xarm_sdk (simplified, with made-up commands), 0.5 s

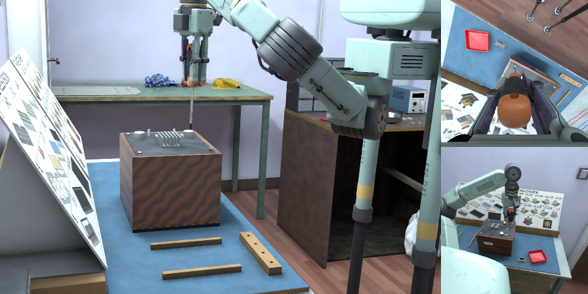R 613 -107 312, 0 0 -100, -50 87 0, 29. Base. Camera 868 1120 441, -25 -94 -24, -97 25 4
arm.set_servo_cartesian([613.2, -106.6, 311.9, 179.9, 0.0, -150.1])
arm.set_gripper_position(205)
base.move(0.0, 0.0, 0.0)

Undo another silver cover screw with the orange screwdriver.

arm.set_servo_cartesian([611.8, -106.9, 305.5, 179.9, 0.2, -174.0])
arm.set_gripper_position(2)
base.move(-0.1, 0.2, 0.0)
